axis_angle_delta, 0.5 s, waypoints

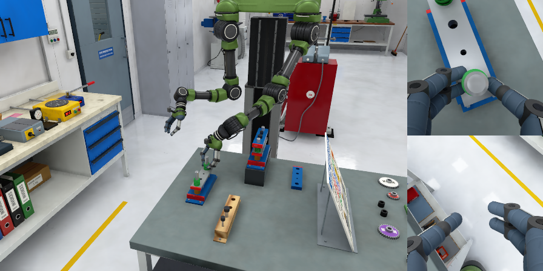R 424 -463 991, 47 -34 -82, -57 -82 1, 33, tips 0 -25 145, 12 24 147, -12 25 147. L 663 -160 957, 46 -19 -87, -43 -90 -2, 22, tips 0 21 145, 12 -19 147, -12 -18 147. Base. Camera 1935 253 1760, -85 -29 -43, -31 95 -1

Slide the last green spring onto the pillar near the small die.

right rotation: -0.79 -0.62 0.05 0.1; gripper: 3.3; thumb: 0.0 0.0 0.0; index: 0.0 0.0 0.0; middle: 0.0 -0.1 0.0
left position: 0.0 0.0 0.0; gripper: 3.3; thumb: 0.0 0.5 0.0; index: 0.0 -0.6 -0.1; middle: 0.0 -0.6 0.0
base: 0.0 0.0 0.0
